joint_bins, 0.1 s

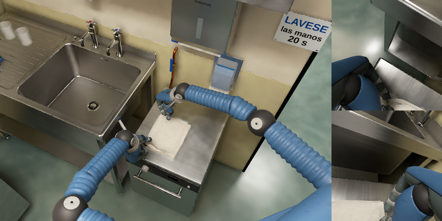R joints 94 -13 37 30 -49 -42 22, 907 70 37, -14 -4 -99, 96 26 -14, 5, tips 27 53 198, 29 97 200, 11 70 119, -18 65 106. L joints 98 47 62 93 99 47 -31, 761 240 42, 34 -76 -55, 10 -55 83, 3, tips 27 -54 198, 30 -95 200, 11 -71 115, -18 -65 106. Torso joints 174. Camera 28 428 1335, 56 -23 -80, -35 -94 2

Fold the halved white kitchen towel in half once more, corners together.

129 128 127 130 127 132 130 8 127 127 128 128 128 128 128 128 128 128 128 128 128 128 128 128 128 128 127 6 128 129 128 128 128 128 128 128 129 128 128 128 128
